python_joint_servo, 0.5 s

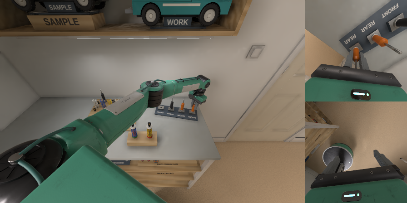R joints 11 78 -16 125 -102 93 -142, 413 -429 144, 0 0 -100, 0 -100 0, 110. L joints 80 3 -91 32 86 -80 3, 795 89 80, 0 0 -100, 44 90 0, 20. Torso joints 663. Base. Head 31 41. Camera 127 40 661, 64 38 -66, 51 -86 0
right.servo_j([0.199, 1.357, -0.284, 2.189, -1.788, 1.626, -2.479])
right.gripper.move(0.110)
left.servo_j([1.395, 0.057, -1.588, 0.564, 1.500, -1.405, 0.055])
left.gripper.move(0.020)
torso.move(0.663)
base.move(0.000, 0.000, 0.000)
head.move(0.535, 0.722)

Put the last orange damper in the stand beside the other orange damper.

right.servo_j([0.198, 1.359, -0.283, 2.190, -1.787, 1.625, -2.479])
left.servo_j([1.395, 0.057, -1.587, 0.564, 1.500, -1.407, 0.055])
left.gripper.move(0.040)
head.move(0.532, 0.723)
